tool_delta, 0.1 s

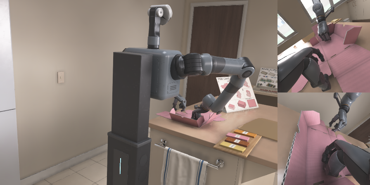R 419 560 1625, -2 100 1, -25 -1 97, 0, tips 14 48 102, 24 44 104, 6 44 69, -13 41 62. L 335 533 1828, -2 99 -15, -75 9 65, 27, tips 17 -17 110, 27 -76 110, 6 -44 73, -13 -40 65. Base. Camera 557, 1 22 98, 100 -5 0

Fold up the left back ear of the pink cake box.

R497494519502500500501t504500502i500500501m500500500r500500500 L496503518500501500501t500502500i500498500m500500502r500500502 B500500500
